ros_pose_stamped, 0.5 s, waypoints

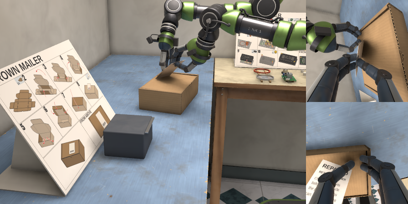R 642 -183 896, 2 -5 -100, -31 -95 4, 11, tips 0 -14 145, 12 14 147, -12 14 147. L 600 -77 953, 60 -62 -50, -35 36 -87, 0, tips 0 6 144, 12 -5 146, -12 -5 146. Base. Camera 627 1125 1252, 5 -93 -35, -100 -5 -1
right_pose: {position: {x: 0.6424, y: -0.1831, z: 0.8959}, orientation: {x: 0.988, y: -0.155, z: 0.014, w: 0.023}}
right_gripper: {position: 0.0108}
right_thumb: {thumb_x: 0.0000, thumb_y: -0.0137, thumb_z: 0.1448}
right_index: {index_x: 0.0115, index_y: 0.0144, index_z: 0.1466}
right_middle: {middle_x: -0.0115, middle_y: 0.0141, middle_z: 0.1467}
left_pose: {position: {x: 0.6003, y: -0.0772, z: 0.9531}, orientation: {x: -0.325, y: 0.803, z: -0.464, w: 0.186}}
left_gripper: {position: 0.0000}
left_thumb: {thumb_x: 0.0000, thumb_y: 0.0059, thumb_z: 0.1439}
left_index: {index_x: 0.0115, index_y: -0.0051, index_z: 0.1460}
left_middle: {middle_x: -0.0115, middle_y: -0.0052, middle_z: 0.1460}
base: {forward: 0.0000, left: 0.0000, turn_left: 0.000}

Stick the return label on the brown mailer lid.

right_pose: {position: {x: 0.6420, y: -0.1835, z: 0.8917}, orientation: {x: 0.988, y: -0.154, z: 0.013, w: 0.025}}
right_gripper: {position: 0.0167}
right_thumb: {thumb_x: 0.0000, thumb_y: -0.0198, thumb_z: 0.1468}
right_index: {index_x: 0.0115, index_y: 0.0143, index_z: 0.1466}
right_middle: {middle_x: -0.0115, middle_y: 0.0145, middle_z: 0.1468}
left_pose: {position: {x: 0.6055, y: -0.0822, z: 0.9830}, orientation: {x: -0.311, y: 0.771, z: -0.515, w: 0.208}}
left_thumb: {thumb_x: 0.0000, thumb_y: -0.0189, thumb_z: 0.1289}
left_index: {index_x: 0.0115, index_y: 0.0158, index_z: 0.1339}
left_middle: {middle_x: -0.0115, middle_y: 0.0163, middle_z: 0.1345}
